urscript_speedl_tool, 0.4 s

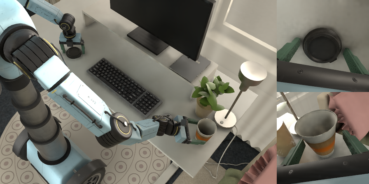R 312 1051 546, 94 35 4, 5 -1 -100, 89. L -336 1110 1090, 0 100 -1, 100 0 -3, 103. Camera 1124, 3 81 59, 100 -3 0

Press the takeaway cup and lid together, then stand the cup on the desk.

speedl(in_tool([-0.002, 0.001, 0.002, 0.00, 0.00, 0.00]), a=5) # right
rq_move(56) # right
speedl(in_tool([-0.001, 0.000, 0.001, 0.00, 0.00, 0.00]), a=5) # left
rq_move(23) # left
